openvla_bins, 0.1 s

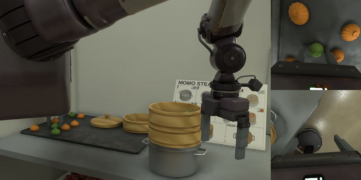R 208 132 600, -1 99 15, 38 14 -92, 110. L -418 186 1283, -1 99 15, 99 4 -16, 52. Base. Camera 400, 1 -99 -15

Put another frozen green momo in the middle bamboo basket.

128 128 128 128 128 128 255 129 128 128 129 128 128 27 128 128 128
